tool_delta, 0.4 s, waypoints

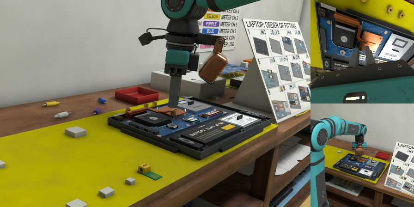R 64 216 823, 0 100 0, 15 0 99, 19. Camera 1086, 3 27 96, 100 -10 0

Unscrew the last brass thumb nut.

R497493500500500517500
